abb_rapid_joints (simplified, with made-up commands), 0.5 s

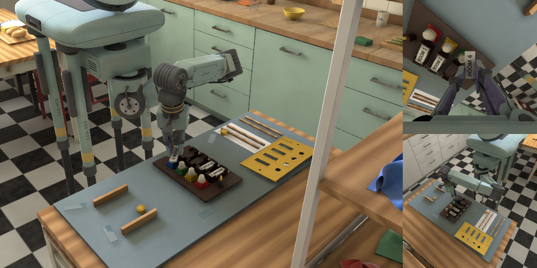R joints -52 110 64 120 56 108 -25, 554 -62 107, -8 11 -99, -78 -63 -1, 19. Torso joints 568. Base. Camera 1330 -679 770, -62 58 -53, 67 74 1
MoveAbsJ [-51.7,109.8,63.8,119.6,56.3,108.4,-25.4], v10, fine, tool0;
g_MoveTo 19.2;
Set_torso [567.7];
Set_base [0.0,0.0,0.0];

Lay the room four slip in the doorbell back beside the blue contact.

MoveAbsJ [-63.2,110.8,61.8,128.8,59.6,110.5,15.4], v200, fine, tool0;
g_MoveTo 9.3;
Set_base [-0.1,0.2,0.0];
